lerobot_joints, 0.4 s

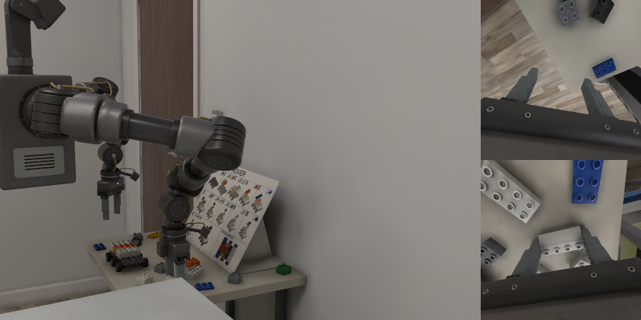R joints 81 38 -123 122 -59 -26 -4, 360 -265 16, 0 0 -100, -11 -99 0, 63. L joints 96 28 -126 130 -60 -17 -42, 368 219 92, 0 0 -100, -74 -67 0, 71. Torso joints 794. Base. Camera -253 -1456 571, 56 81 -16, 82 -57 1
{"right_j1.pos": 81.3, "right_j2.pos": 37.6, "right_j3.pos": -123.3, "right_j4.pos": 122.2, "right_j5.pos": -59.5, "right_j6.pos": -25.6, "right_j7.pos": -4.2, "right_grip.pos": 57, "left_j1.pos": 95.6, "left_j2.pos": 28.1, "left_j3.pos": -126.3, "left_j4.pos": 130.2, "left_j5.pos": -60.1, "left_j6.pos": -16.8, "left_j7.pos": -42.2, "left_grip.pos": 64, "t1.pos": 793.9, "forward.pos": 0.0, "left.pos": 0.0, "turn_left.pos": 0.0}

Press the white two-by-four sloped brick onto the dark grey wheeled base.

{"right_j1.pos": 83.4, "right_j2.pos": 34.7, "right_j3.pos": -121.6, "right_j4.pos": 126.6, "right_j5.pos": -63.5, "right_j6.pos": -24.9, "right_j7.pos": 16.4, "right_grip.pos": 47, "left_j1.pos": 95.6, "left_j2.pos": 28.2, "left_j3.pos": -126.3, "left_j4.pos": 130.2, "left_j5.pos": -60.1, "left_j6.pos": -16.8, "left_j7.pos": -42.2, "left_grip.pos": 64, "t1.pos": 793.9, "forward.pos": 0.1, "left.pos": 0.0, "turn_left.pos": 0.0}
